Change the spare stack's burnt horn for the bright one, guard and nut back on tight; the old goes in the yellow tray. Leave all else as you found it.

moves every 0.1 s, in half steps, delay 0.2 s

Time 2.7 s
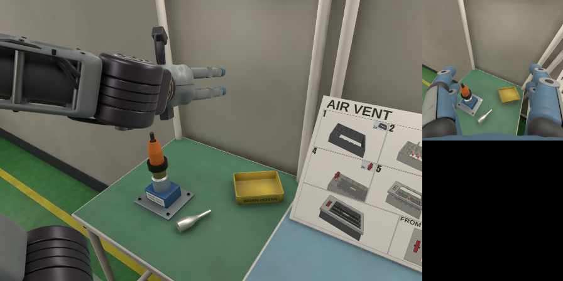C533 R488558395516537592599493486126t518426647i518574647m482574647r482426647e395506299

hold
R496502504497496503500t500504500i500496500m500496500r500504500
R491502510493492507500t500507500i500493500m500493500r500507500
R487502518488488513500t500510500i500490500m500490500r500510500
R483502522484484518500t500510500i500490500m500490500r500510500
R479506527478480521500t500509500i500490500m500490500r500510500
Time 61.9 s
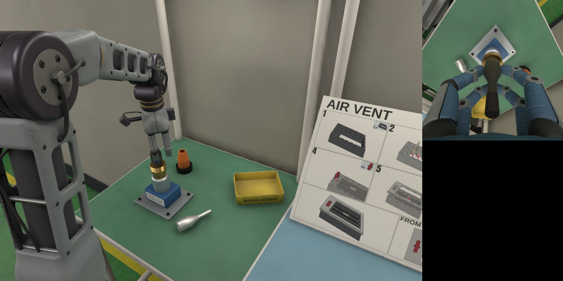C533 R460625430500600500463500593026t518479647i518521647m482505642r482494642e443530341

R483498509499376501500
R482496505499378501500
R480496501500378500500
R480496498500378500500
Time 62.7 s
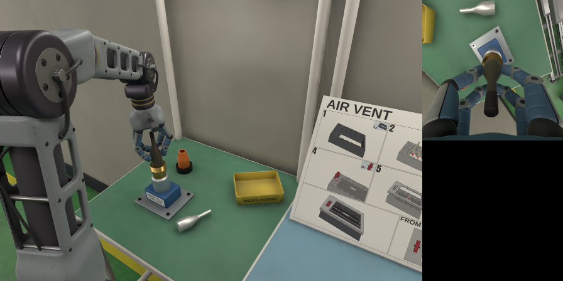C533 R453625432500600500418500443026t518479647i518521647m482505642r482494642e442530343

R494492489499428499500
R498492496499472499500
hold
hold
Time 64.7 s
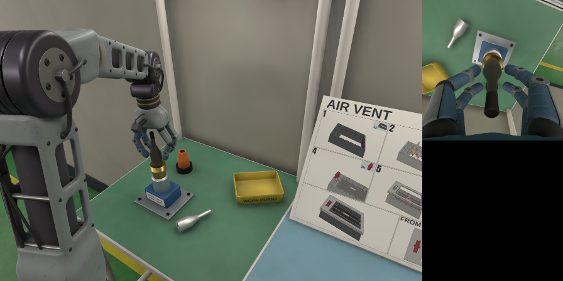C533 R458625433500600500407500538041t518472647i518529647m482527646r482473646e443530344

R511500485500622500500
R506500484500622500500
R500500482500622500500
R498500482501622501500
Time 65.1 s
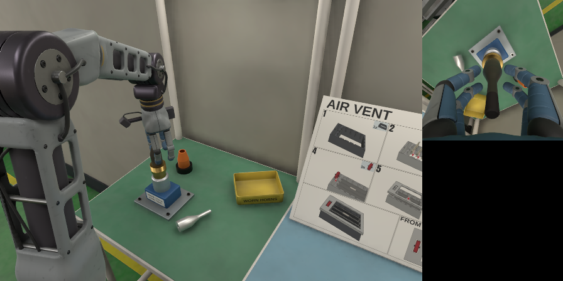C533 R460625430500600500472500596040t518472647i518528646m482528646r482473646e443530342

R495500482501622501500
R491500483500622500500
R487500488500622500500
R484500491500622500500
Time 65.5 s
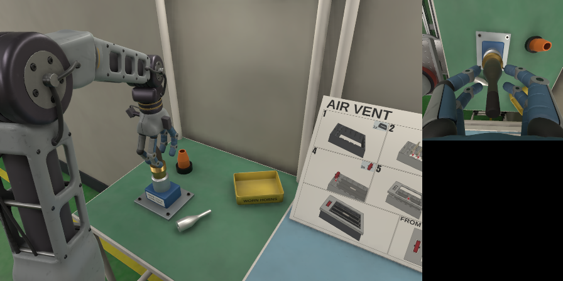C533 R460625426500600500558500582040t518472647i518528646m482528646r482472646e442529338

R483500492500622500500
R481500497500622500500
R482500502501622499500
R483500507500622500500
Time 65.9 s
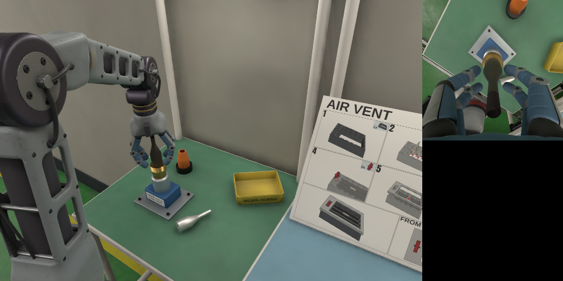C533 R456625424500600500600500506040t518472647i518528646m482528646r482472646e441529336

R486500509501622501500
R488500513501622501500
R489500515500622500500
R492500517500614500500
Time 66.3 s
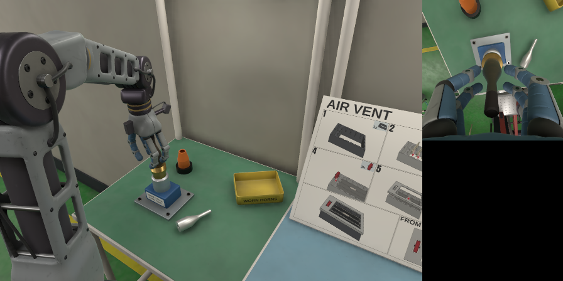C533 R453625426500600500567500425040t518472647i518528646m482528646r482472646e441529336

R496500510500572500500
R500500503500528500500
R500500500
hold
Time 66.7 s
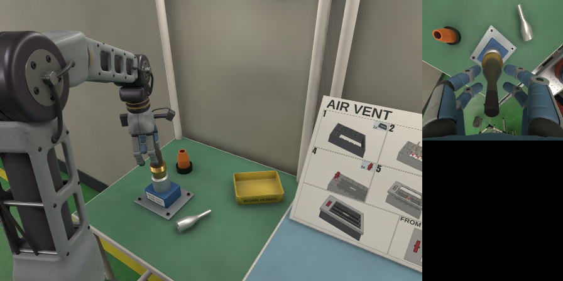C533 R451625428500600500507500400040t518472647i518528646m482528646r482472646e441529339

R500500500t500502500i500499500m500499500r500501500
R500500500500496500500t500505500i500495500m500495500r500504500
R501500499500494500500t500508500i500492500m500492500r500508500
R501500499500494500500t500510500i500489500m500489500r500510500
R500500500500494500500t500505500i500489500m500490500r500511500
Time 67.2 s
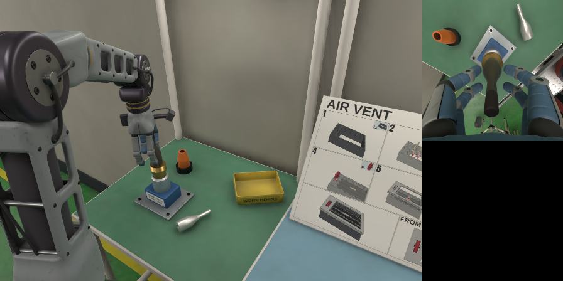C533 R451625428500600500507500400037t518474647i518527646m482527646r482473646e441529339

R499500499500494500500t500505498i500494498m500495498r500504498
R500502497500486500500t500511495i500484493m500489494r500511495
R502502491500446500500t500518492i500475488m500482490r500518491
R506500487500404500500t500518492
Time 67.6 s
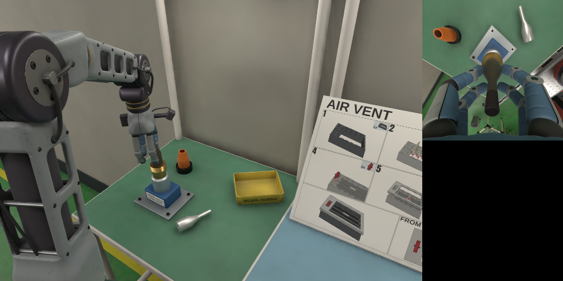C533 R451624428500600500512500401029t518478647i518522648m482516646r482484646e441529339

R509498484500384500500t500521492i500473489m500488495r500513495
R512498487500378500500r500509496
R515498489499378499500
R517498493499378499500
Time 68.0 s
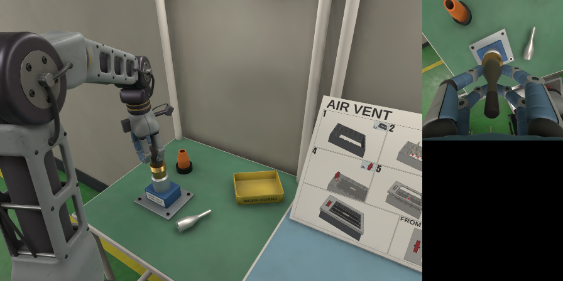C533 R453625426500600500565500424026t519479646i518521646m482506640r482494641e441529336

R518500498500378500500
R518500500500378500500
R517500505500376500500
R516500509499376499500
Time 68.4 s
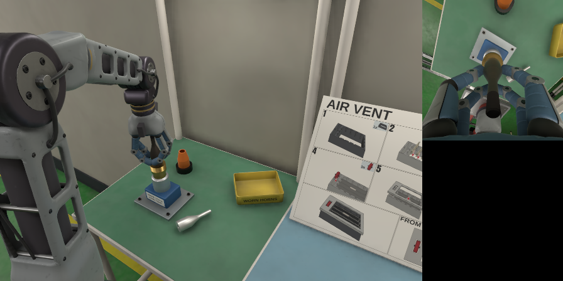C533 R456625424500600500600500504026t519479646i518522646m482505641r482494641e441529336

R512498514499378499500
R509498517500378500500
R505500518500378500500
R502500518500378500500
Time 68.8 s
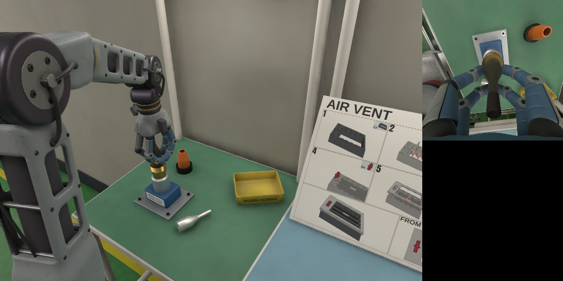C533 R460625427500600500550500587026t519480646i518522646m482505641r482494641e442529338

R497498519499378499500
R494498519499378499500
R489500515499376501500
R485498514499376501500
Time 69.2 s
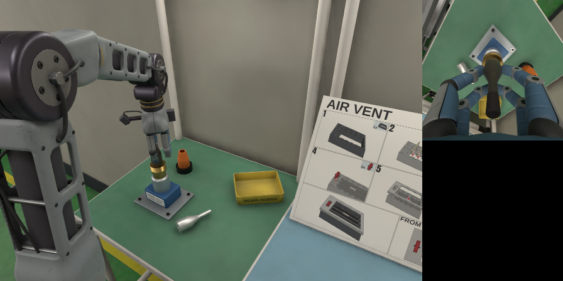C533 R460625430500600500474500597026t518479646i518522646m482505641r482494641e443530341

R483498509500378500500
R482496505500378500500
R480496501499378499500
R480496498499378499500
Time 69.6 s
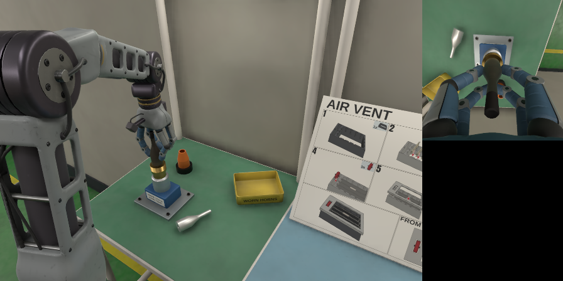C533 R458624433500600500408500539026t518479646i518521646m482505641r482494641e443530343

R481494494500378500500
R484494488499378501500
R486492485499378499500
R489492485499386499500
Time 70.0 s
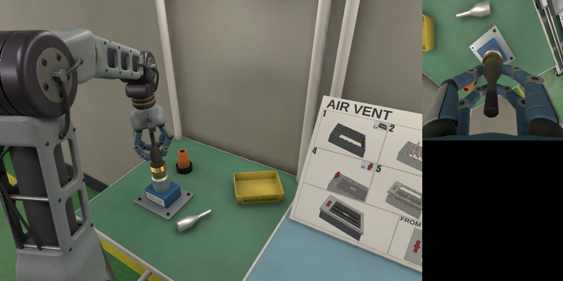C533 R454624433500600501412500452026t519479647i518521646m482505641r482494641e442530343

R494492489500428500500
R498492496500474500500
hold
R500492500499500499500
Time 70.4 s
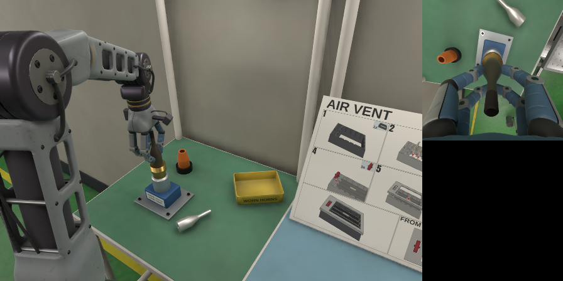C533 R452624430499600500469500405026t519479647i518521647m482505641r482494641e441530340

hold
hold
R500494500501504499500t500515495i501479492m500493497r500507497
R500496500501506499500t500505499i500492498m500497499r500503499
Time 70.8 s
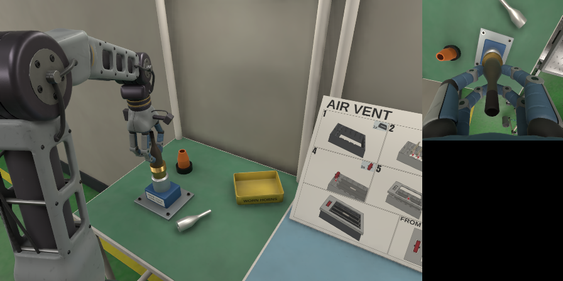C533 R452624430499600500471500404027t519479647i518521647m482505641r482494641e441530340

R500498500499506499500t500499500i500501500m500501500r500499500
R500500500499506499500
R500502500500506500500m500501500
R501502501500514500500t500500499i500501500m500501500r500499500
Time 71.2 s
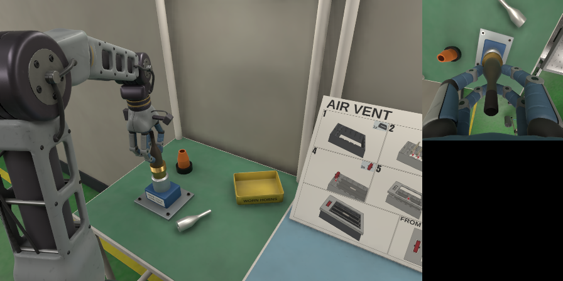C533 R452624430500600500468500405029t519477647i518522647m482506641r482493642e441530340

R505502507500554500500t500498500i500503500m500503500r500497500
R509502511500596500500t500493499i500507499m500511502r500489502
R513500512500616500500t500492500m500516504r500484504
R515500511500622500500t500496500i500503500m500516505r500485504
